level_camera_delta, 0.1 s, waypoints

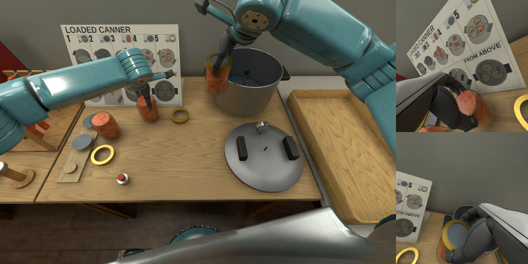R 62 262 425, -31 94 13, 38 0 92, 69, tips 15 4 124, 24 88 126, 6 88 125. L -197 425 437, 0 100 0, 57 0 -82, 60, tips 15 -8 125, 24 -83 125, 6 -83 125. Base. Camera 1322, 0 82 57, 100 0 0

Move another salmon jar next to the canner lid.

R536475552500517500486t502525498i499488500m500487498 L542478460500500500486t501476497i499513499m500513497 B500500500
